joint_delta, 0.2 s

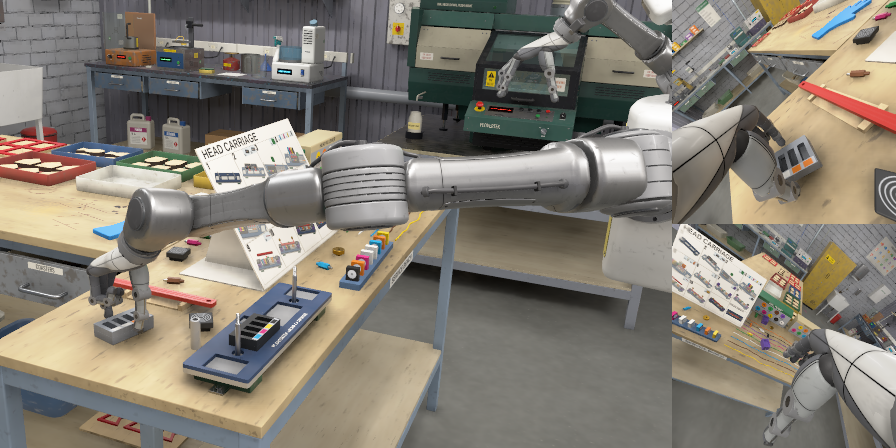R joints 7 99 35 118 -82 90 -145, 413 -381 360, 0 0 -100, 100 0 0, 104, tips 9 -10 133, 25 112 135, 7 113 135, -11 113 131. L joints 70 66 -86 67 87 -34 20, 794 511 30, 0 0 -100, -100 4 0, 40, tips 12 -11 134, 16 -88 136, 7 -47 80, -11 -43 71. Torso joints 690. Base. Camera -17 1237 551, 47 -83 -31, -86 -51 5

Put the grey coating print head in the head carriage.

R499499500501499500500500 L495496499496498507501497t500498500i500505500m500500500r500500500 T501 B500500500
